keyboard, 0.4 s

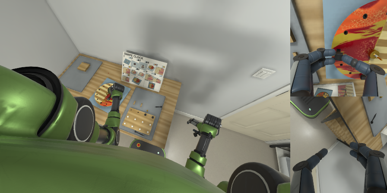R 357 850 182, -25 91 35, -52 -42 74, 56, tips 0 -37 145, 12 36 147, -12 36 147. L -266 906 454, -3 100 2, -88 -4 48, 13, tips 0 15 128, 12 -15 130, -12 -15 131. Base. Camera 1828, 0 89 46, 100 0 0

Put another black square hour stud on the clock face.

L> f12 w1 k1 q2 l1 x13
